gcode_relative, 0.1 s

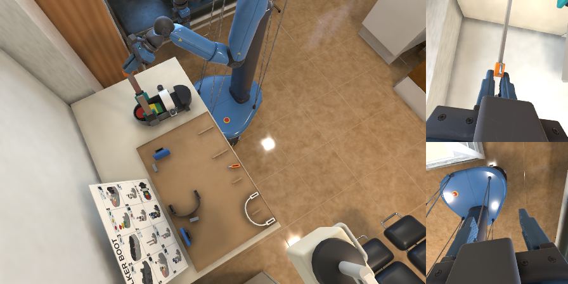R 165 -216 103, 0 0 -100, 0 -100 0, 72. L 541 64 307, 84 -3 -54, 4 100 0, 13. Base. Camera 543 766 1121, -16 -30 -94, -86 50 -1

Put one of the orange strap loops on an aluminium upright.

T2 G91 G1 X0.0 Y0.0 Z-3.7 A0.0 B0.0 C0.0 S0.0
